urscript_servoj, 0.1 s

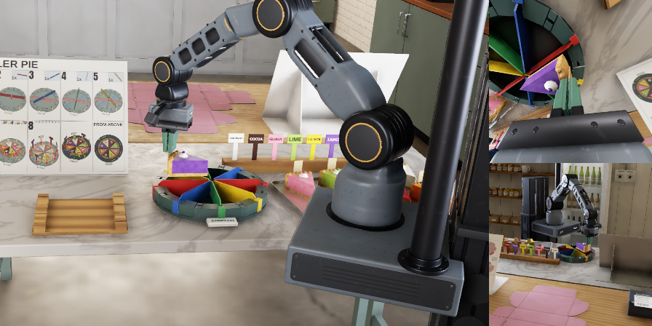R joints 22 44 84 0 52 -116, 552 -198 124, 0 0 -100, 100 8 0, 1. Torso joints 524. Base. Camera 0 1353 721, 21 -91 -36, -96 -26 8
servoj([0.3811, 0.7639, 1.4661, -0.0055, 0.9120, -2.0324])
rq_move(251)
set_torso([0.524])
set_base([0.000, 0.000, 0.0000])

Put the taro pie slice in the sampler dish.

servoj([0.3794, 0.7710, 1.4612, -0.0074, 0.9086, -2.0320])
rq_move(255)
set_base([0.000, 0.000, -0.0001])
